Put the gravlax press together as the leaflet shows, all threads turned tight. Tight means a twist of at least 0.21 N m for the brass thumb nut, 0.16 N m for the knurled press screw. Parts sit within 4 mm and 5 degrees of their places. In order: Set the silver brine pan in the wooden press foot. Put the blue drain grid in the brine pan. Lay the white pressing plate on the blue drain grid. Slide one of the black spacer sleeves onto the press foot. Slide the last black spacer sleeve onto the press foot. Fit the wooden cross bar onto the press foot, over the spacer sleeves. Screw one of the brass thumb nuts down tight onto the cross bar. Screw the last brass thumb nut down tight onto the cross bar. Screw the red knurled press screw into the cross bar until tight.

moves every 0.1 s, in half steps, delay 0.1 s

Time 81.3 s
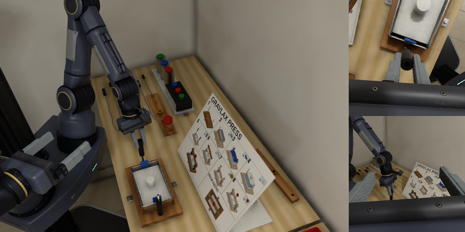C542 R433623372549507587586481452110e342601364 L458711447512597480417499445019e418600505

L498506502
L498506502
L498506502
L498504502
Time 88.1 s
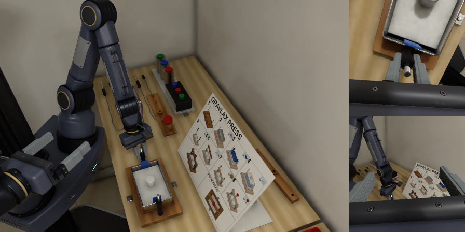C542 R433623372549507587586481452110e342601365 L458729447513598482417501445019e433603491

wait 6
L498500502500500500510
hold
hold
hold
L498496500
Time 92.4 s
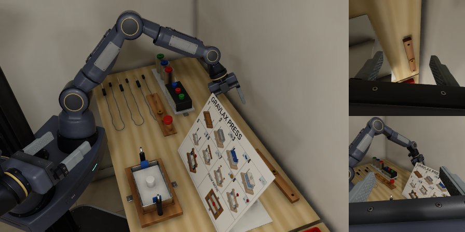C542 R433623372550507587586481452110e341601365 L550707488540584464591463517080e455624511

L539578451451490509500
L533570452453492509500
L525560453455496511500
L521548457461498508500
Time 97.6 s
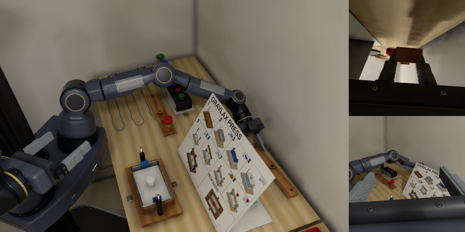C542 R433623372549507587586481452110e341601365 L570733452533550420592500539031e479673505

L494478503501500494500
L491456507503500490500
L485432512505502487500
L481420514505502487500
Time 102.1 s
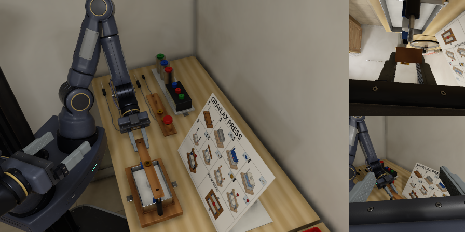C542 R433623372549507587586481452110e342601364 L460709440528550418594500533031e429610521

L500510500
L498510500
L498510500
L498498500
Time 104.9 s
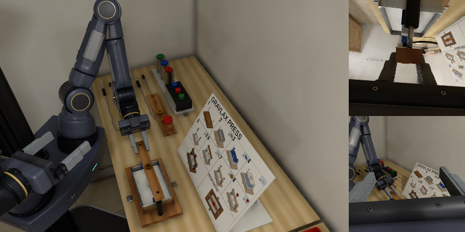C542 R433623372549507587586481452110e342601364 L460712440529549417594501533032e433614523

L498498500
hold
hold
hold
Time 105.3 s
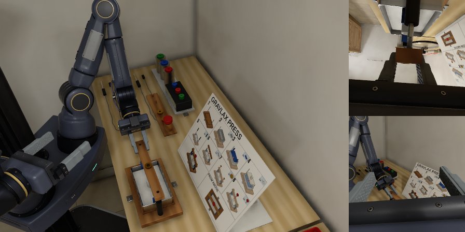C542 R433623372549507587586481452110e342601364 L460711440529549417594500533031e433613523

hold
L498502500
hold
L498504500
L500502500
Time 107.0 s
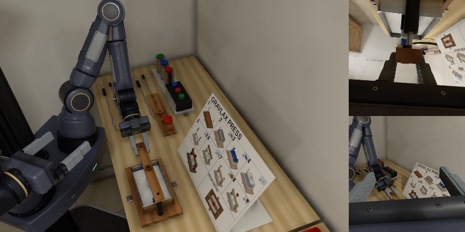C542 R433623372549507587586481452110e342601364 L460714440529548417594500533031e436616524

L500504500
L500504500
L498504500
L498502500
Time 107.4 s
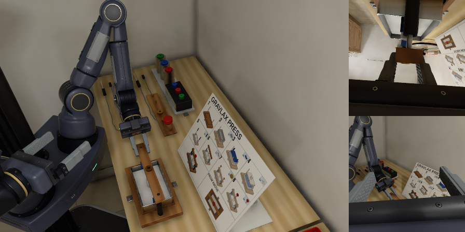C542 R433623372549507587586481452110e342601364 L460715440529548417594501533031e438618525

L498502500
L498502500
L498502500
L498504500
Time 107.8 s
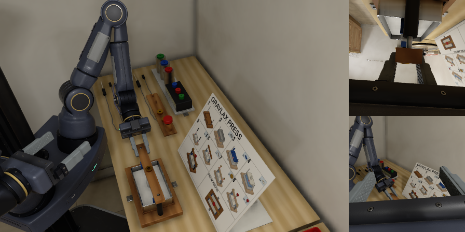C542 R433623372549507587586481452110e342601364 L460716440529548417594500533031e439618525

hold
hold
L498502500
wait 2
L496502500
L496502502
L498502502
L500502502
hold
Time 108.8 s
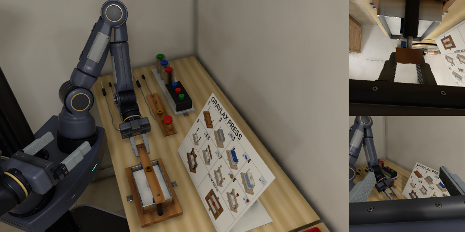C542 R433623372549507587586481452110e342601364 L460716440529548417594500533031e438618525

hold
L502502500
hold
L500502498
hold
L500502496
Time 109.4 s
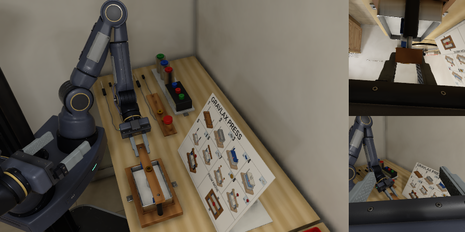C542 R433623372549507587586481452110e342601364 L460716440529549417594500533031e439618525

L498502496
L496502496
hold
L494502499
hold
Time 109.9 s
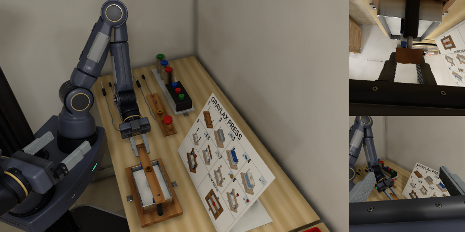C542 R433623372549507587586481452110e342601365 L460716440529549417594500533031e439618525

L494500501
hold
L494502503
L496502504
L497502506
hold
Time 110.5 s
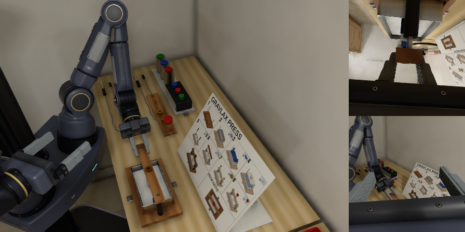C542 R433623372550507587586481452110e342601364 L460716440529548417594500533031e439618525

L500502504
L504504504
hold
L506502501
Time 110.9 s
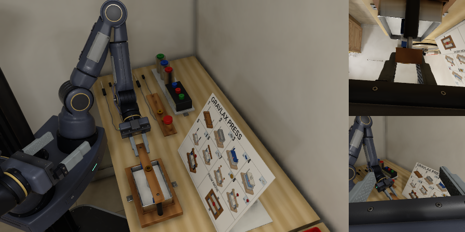C542 R433623372549507587586481452110e342601364 L460716441528548417595500533031e438618525

L508502499
L508502497
L502500502500500500500
L500500502
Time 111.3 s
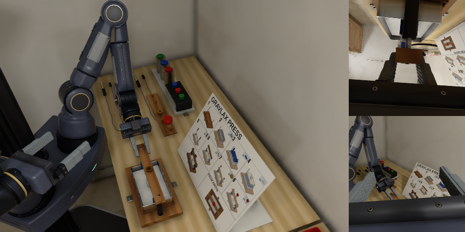C542 R433623372549507587586481452110e342601365 L460716440528549417595501532031e439619525

L498502502500502498500
L498504502
hold
L500502502
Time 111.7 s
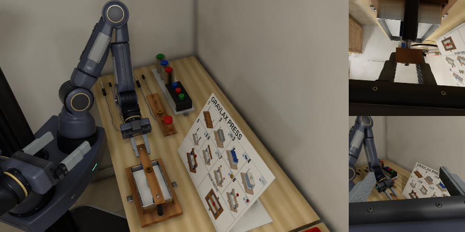C542 R433623372549507587586481452110e342601365 L460717440527549417595501532031e439619525

L498502500
L498502500498498500500
L498502500
L498502500
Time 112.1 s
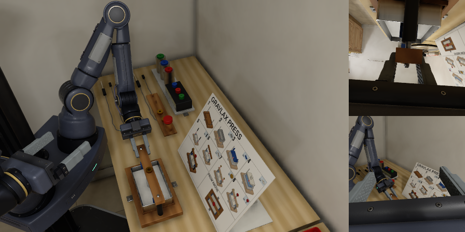C542 R433623372549507587586481452110e342601364 L460717440528548417595501532031e440620526

L498502500500500500500
L498502500
L498504502
hold
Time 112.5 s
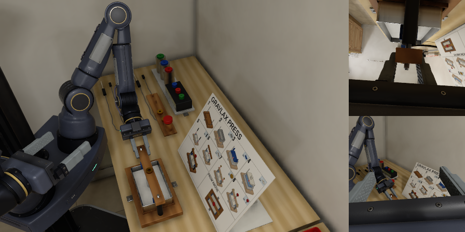C542 R433623372549507587586481452110e342601364 L460718440528549417595501532031e441621526

L498502500
L498504500
L498504500
L498502500
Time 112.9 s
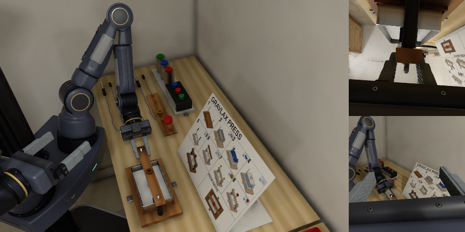C542 R433623372549507587586481452110e342601364 L460719440528549417595501532031e442622526

L498502500
L498502500
L498504500
hold
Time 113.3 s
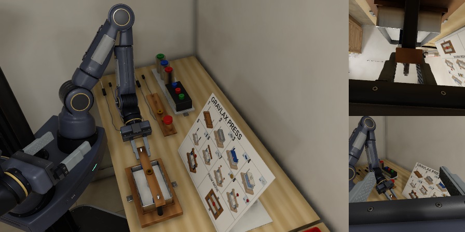C542 R433623372549507587586481452110e342601364 L460720440528548417595501532031e444623527

L498504500
L498506500
hold
L498504502
L498504502500500500500
L498504502502500500500
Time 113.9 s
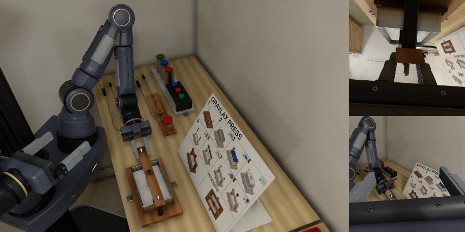C542 R433623372549507587586481452110e342601364 L460720440528548417595500532031e444623527

L498498500500500500500
L498498502498500500500
hold
hold
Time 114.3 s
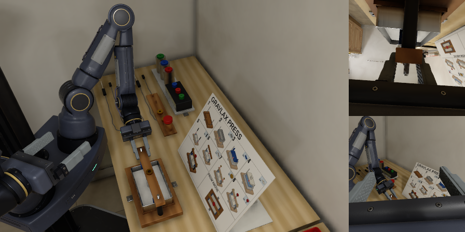C542 R433623372549507587586481452110e342601364 L460720440528548417595500532031e444623527

hold
L498500500500500500518
hold
hold
hold
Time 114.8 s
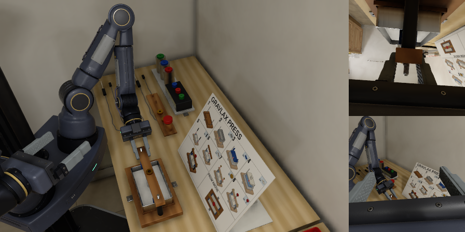C542 R433623372549507587586481452110e342601364 L460720441528548417595500532038e444623527

hold
hold
L498498502
L496490515
L489480531
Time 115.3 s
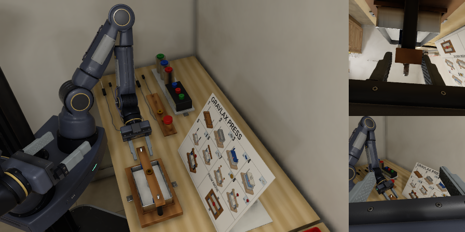C542 R433623372549507587586481452110e342601364 L460720441528548417595500532049e444623527

L483470550502500502503
L481464564506502503500
L493464579515508508500
L508466588524512513500
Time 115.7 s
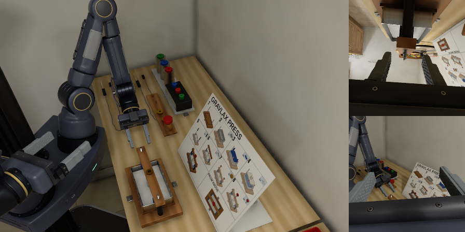C542 R433623372549507587586481453110e342601364 L457714451527550418595501532052e429612525

L523472596532512515500
L533480597534512514500
L539490594536514512500
L538500588537514508500
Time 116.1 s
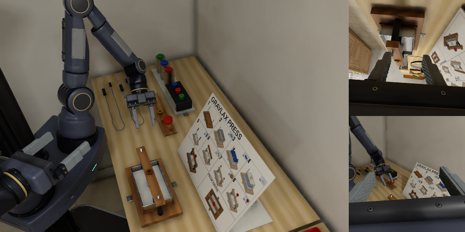C542 R433623372549507587586481452110e342601364 L462708472513571430597505523052e412602514

L532508589536516502500
L524516592538518498500
L516524593540520494500
L508528594539524490500
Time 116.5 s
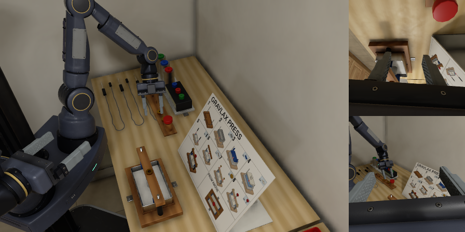C542 R433623372549507587586481452110e342601364 L469711492506587451599501512052e413602514

L501532599539528490500
L499532601539530490500
L499530599537532492500
L500524591534532496500
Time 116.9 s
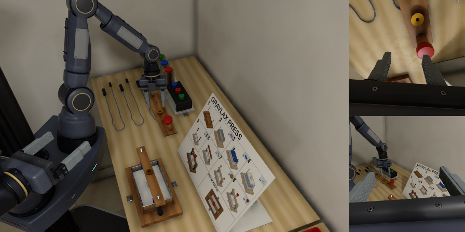C542 R433623372549507587586481452110e342601364 L470717513505597476599493491052e415603515

R498500500 L502522576528530499500
L505520562524526501500
L504516540518518502500
L500514522512514503500
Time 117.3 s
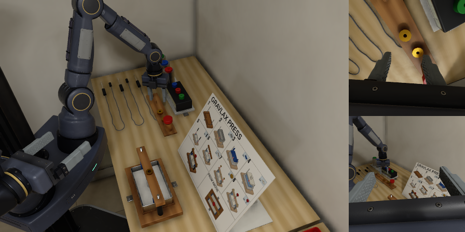C542 R433623372550507587586481452110e342601364 L471722528502600495595496469052e418605518

L499510510508508503500
L498506504506504501500
L498502502
L498500500500500500500
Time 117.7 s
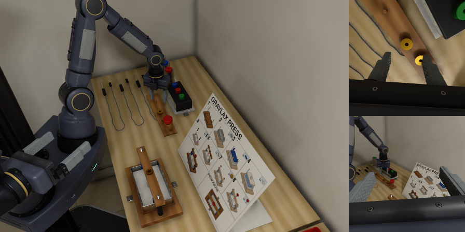C542 R433623372549507587586481452110e342601364 L471724530500600500593500464052e421606518

hold
hold
L498520500e510510515
L498542500
L498558500
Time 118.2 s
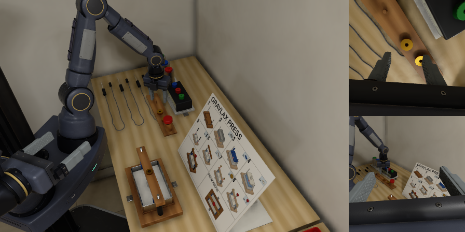C542 R433623372549507587586481452110e342601364 L471726530500600500593500464052e422607520

L500562498
L498556498
L498546500
L496534500
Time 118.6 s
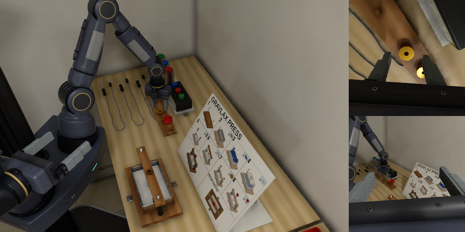C542 R433623372550507587586481452110e342601364 L471738530500600500593500464052e430613524

L498524500
L498512500
hold
hold
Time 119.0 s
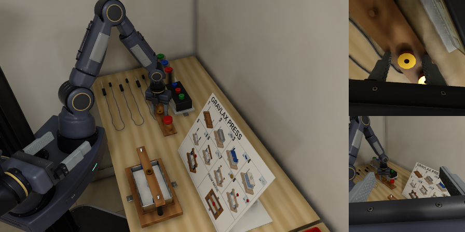C542 R433623372550507587586481452110e342601364 L471744530500600500593500464052e435616526

L498498500500500500460
L498498500500500500460
L498498500500500500460
L498498500500500500460
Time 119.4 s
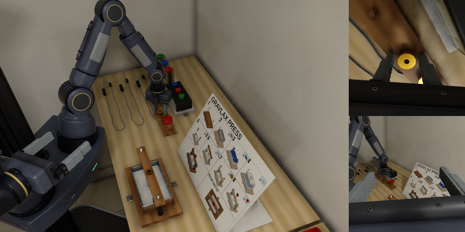C542 R433623372549507587586481452110e342601364 L471744530500600500593500464036e435616526

L498498500500500500470
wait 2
L498490498
L498482498
L498472500
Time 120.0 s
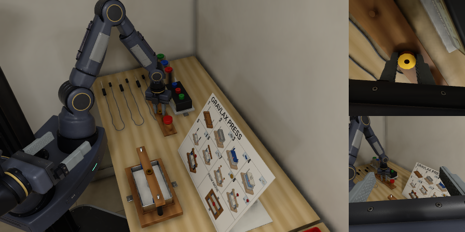C542 R433623372549507587586481452110e342601364 L471744530500600500593500464029e434616526

L498466500
L498466500
L498472500
L498482500
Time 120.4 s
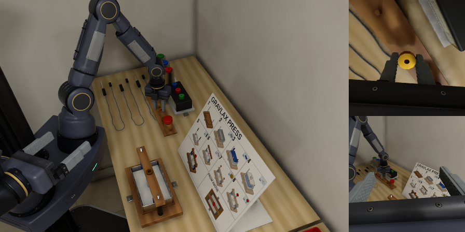C542 R433623372549507587586481452110e342601364 L471737530500600500593500464029e430612524

hold
hold
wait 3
L500500500
hold
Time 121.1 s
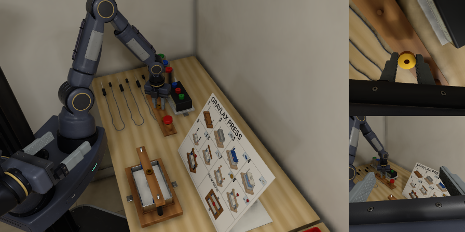C542 R433623372549507587586481452110e342601364 L471735530500600500593500464029e428611523

hold
hold
L499478494
L500458482
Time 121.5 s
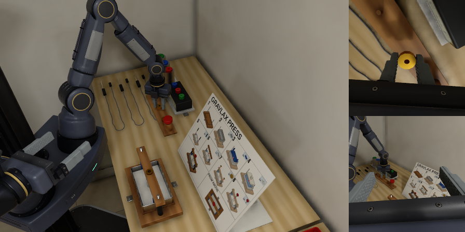C542 R433623372549507587586481452110e342601364 L471735530500600500593500464029e429611523

L502448460
L503446435
L503450415498498500500
L503456399
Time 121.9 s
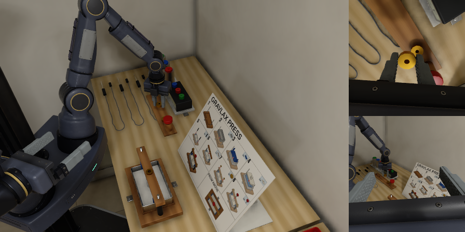C542 R433623372549507587586481452110e342601364 L472724519500600500594500465029e423606518

L504466395
L504472393500498500500
L502478391
L502480387498498500500
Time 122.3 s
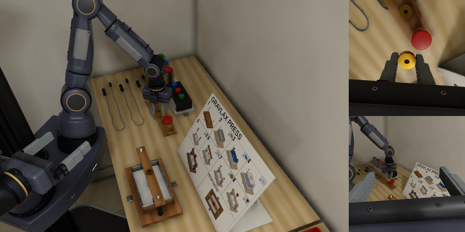C542 R433623372549507587586481452110e342601364 L473718497500600500594500466029e420604514

L502482391498496500500e529508493
L502484389
L500486389500496500500
L500488387500496500500
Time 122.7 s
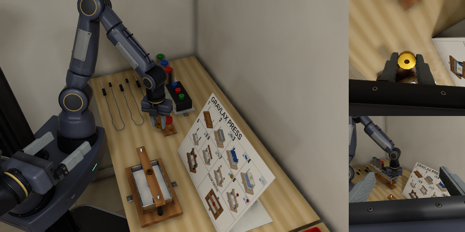C542 R433623372550507587586481452110e342601365 L474714476500600500595500468029e426605511

L500488389500496500500
L500488389498496500500
L500488389498494498500
L500488387500494498500e552520444
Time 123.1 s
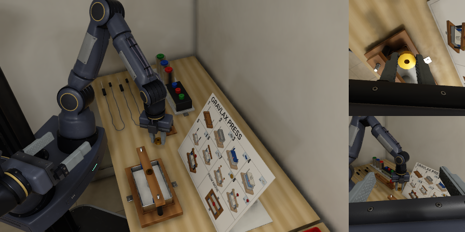C542 R433623372550507587586481452110e342601364 L474712449499600500596500471029e437608504

L498486390500496500500e551522438
L500486389500496500500e545522433
L500484389500494500500
L500486395500494500500
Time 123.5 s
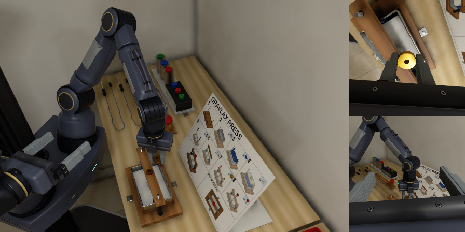C542 R433623372550507587586481452110e341601365 L474709425500600500597500475029e448612490

L501486401498496500500
L502488411498496498500
L502492425500496498500
L502496441500496500500e515522452
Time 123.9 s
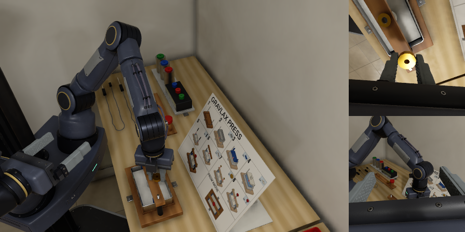C542 R433623372550507587586481452110e341601365 L475707404500600500598500478029e452616474

L502502460e513520468
L502506478498498498500e508514479
L499506490
L500502496
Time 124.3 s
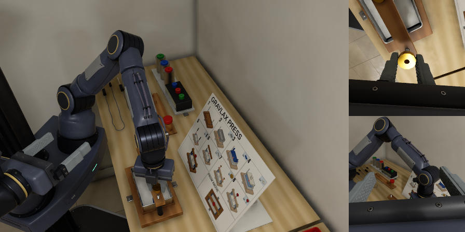C542 R433623372550507587586481452110e341601365 L475707396500600500598500480029e455620466

L500500498
hold
hold
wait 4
L498498504
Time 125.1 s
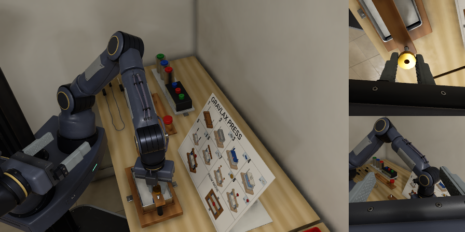C542 R433623372549507587586481452110e341601365 L475708395500600500598500480029e455621466

hold
hold
hold
L498502502
L498506502500498500500
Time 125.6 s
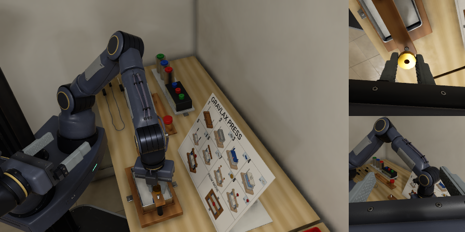C542 R433623372549507587586481452110e341601365 L475708396500600500598500480029e455620466

L498508502
L498508502
L498508502
L498510502
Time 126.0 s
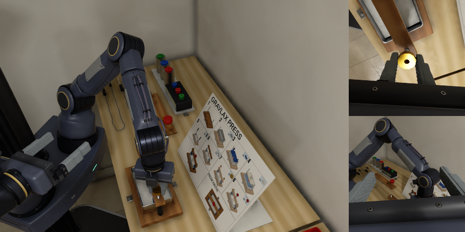C542 R433623372549507587586481452110e341601365 L475710396500600500598500481029e455621465

L498510502
L498508502
L498508502
L498508502
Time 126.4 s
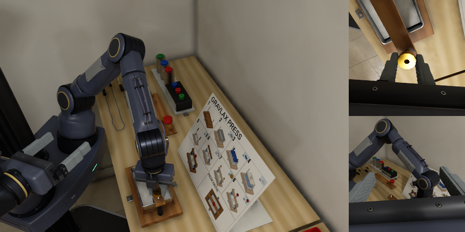C542 R433623372549507587586481452110e341601365 L475712396500600500598500481029e455622465

L498508502
L498510502
L498510502
L500508502
